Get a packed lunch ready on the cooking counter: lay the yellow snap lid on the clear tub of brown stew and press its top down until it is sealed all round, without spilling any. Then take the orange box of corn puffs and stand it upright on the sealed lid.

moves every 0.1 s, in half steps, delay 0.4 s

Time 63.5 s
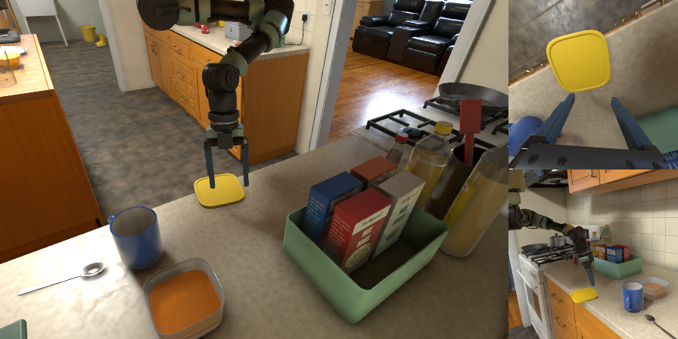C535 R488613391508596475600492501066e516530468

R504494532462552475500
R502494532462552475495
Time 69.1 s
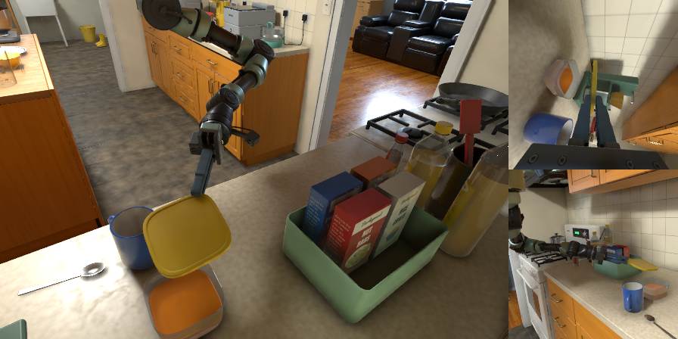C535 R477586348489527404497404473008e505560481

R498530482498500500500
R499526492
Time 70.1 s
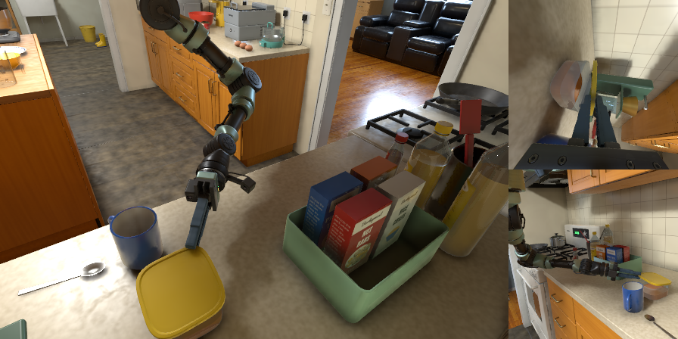C535 R475605335489522403498402479015e495578470

R502510512
R502516512
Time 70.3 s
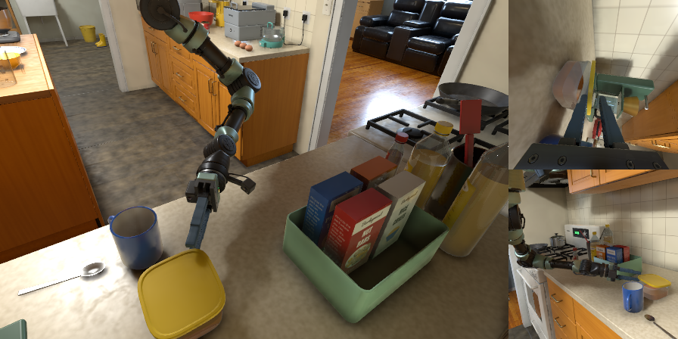C535 R475605335489522403498402479022e495578470

R501518508
R501516508
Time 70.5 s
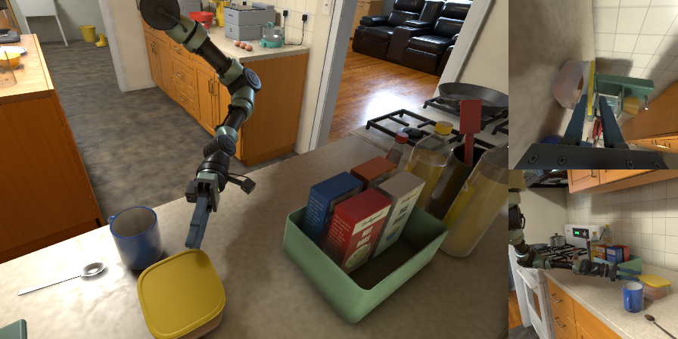C535 R475605335489522403498402478022e495578470

R501510510502500500496
R502496516510496499500
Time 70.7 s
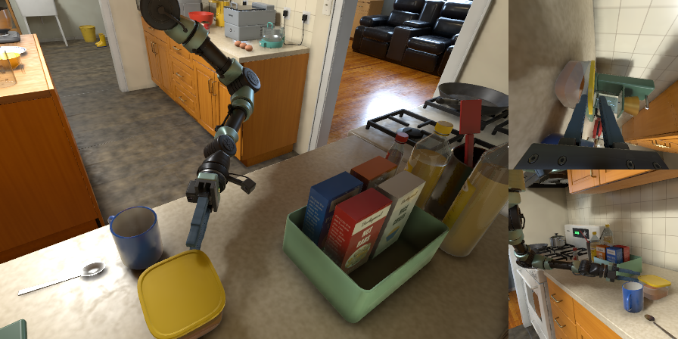C535 R475606336489522403498402479022e494579471

R504480518520492499492
R503472504534488499500e560436468
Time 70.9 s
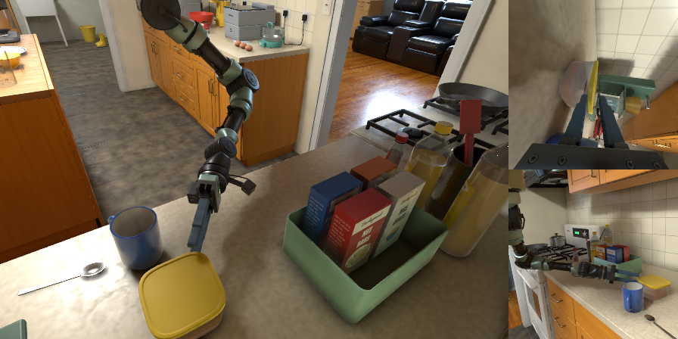C535 R475608337489522403498402478022e493580472

R500470486546486500496e570418424
R498474474550484499500e564408392
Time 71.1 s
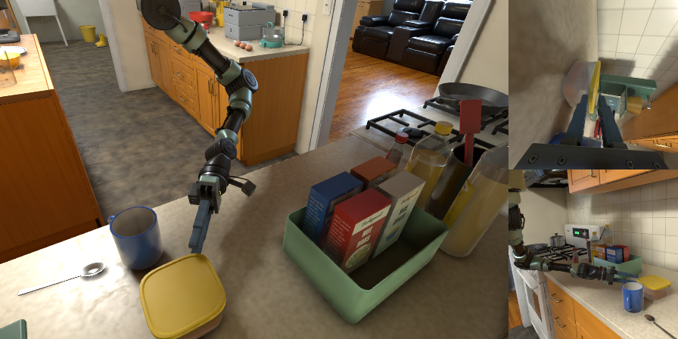C535 R475610338489522403498402478018e493580473

R498478470550484499495
R497486464551484501500
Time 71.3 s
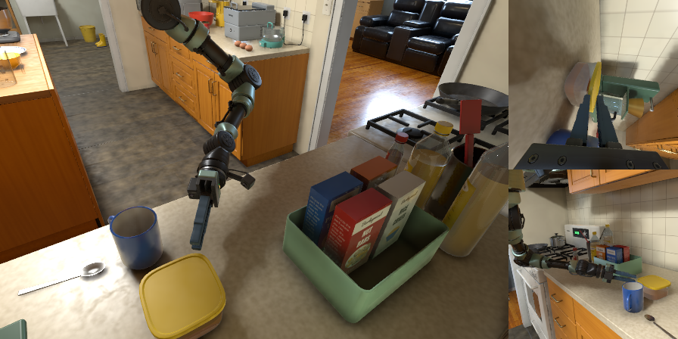C535 R476608340492529405498404471010e497575473

R498496456549482503500
R497508448549482505500
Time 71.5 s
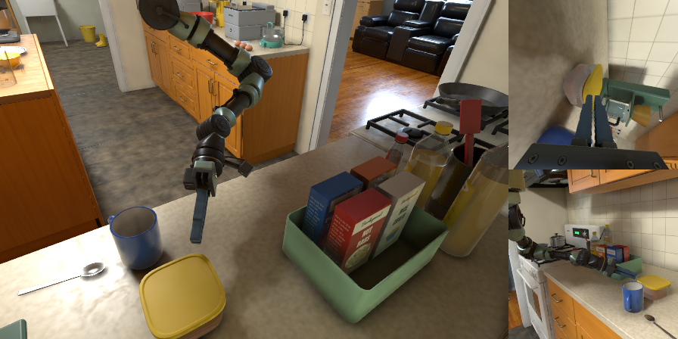C535 R476604339497545411500411455003e504567466

R494514442549484507500
R492514443545486506500
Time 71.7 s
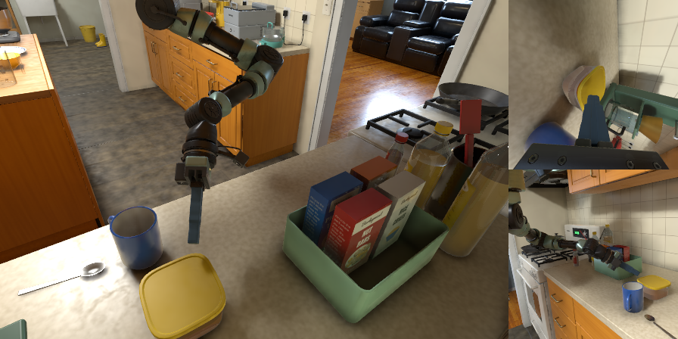C535 R476602335502561421503421439000e510556452

R491512451537486505500
R494508473523492503500
